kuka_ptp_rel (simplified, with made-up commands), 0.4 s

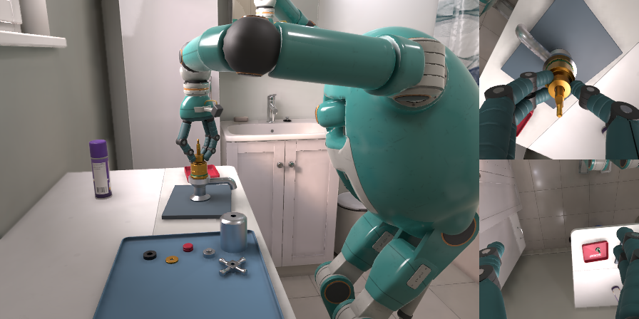R joints -59 105 124 125 -53 111 142, 275 -343 329, 0 0 -100, 0 100 0, 126, tips 0 -75 146, 12 74 147, -12 74 147. L joints 116 44 -80 96 -82 86 114, 491 25 130, 0 0 -100, 79 61 0, 19, tips 0 21 145, 12 -14 147, -12 -16 147. Torso joints 401. Base. Camera 469 931 374, -8 -96 -28, -100 9 0

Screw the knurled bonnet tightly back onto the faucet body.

L: PTP_REL {A1 -1.07, A2 -0.23, A3 1.50, A4 -0.20, A5 -0.77, A6 1.15, A7 -27.73}
L: GRIP(1.7)
L: SET_thumb({thumb_x 0.0, thumb_y -7.7, thumb_z -3.4})
L: SET_index({index_x 0.0, index_y 5.9, index_z -2.6})
L: SET_middle({middle_x 0.0, middle_y 7.0, middle_z -2.7})
